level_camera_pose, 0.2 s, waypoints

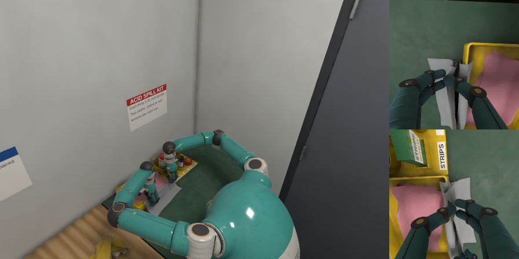R -108 1029 1030, 0 100 0, 80 0 -61, 0, tips 0 -5 143, 12 9 146, -12 10 146. L -207 1053 889, 0 100 -1, -78 1 62, 0, tips 0 -10 140, 12 -23 145, -12 -23 145. Base. Camera 1117, 2 55 84, 100 -3 0
R473757507500600500580500439000t500500500i500500500m500500500 L448763472500600499422501562000t500500500i500500500m500500500 B500500500

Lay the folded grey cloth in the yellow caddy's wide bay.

R472758508499600501579501439000t500509496i500492497m500493497 L448763472500600500422500562000t500499500i500502500m500501500
